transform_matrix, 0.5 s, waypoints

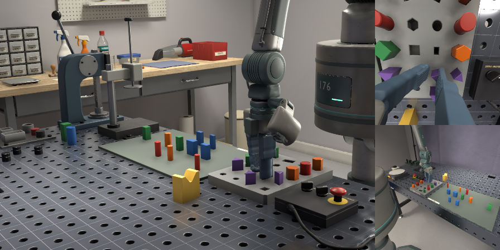R 529 188 40, 0 3 -100, 3 100 3, 19. Base. Camera 1148 1090 425, -41 -88 -24, -90 43 -4
matrix: -1.000 0.029 0.002 0.529 0.029 0.999 0.030 0.188 -0.002 0.030 -1.000 0.040; gripper: 0.019
base: 0.000 0.000 0.000

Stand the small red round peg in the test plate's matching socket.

matrix: -1.000 0.030 0.000 0.529 0.030 0.999 0.033 0.188 0.001 0.033 -0.999 0.090
base: 0.001 0.000 0.000
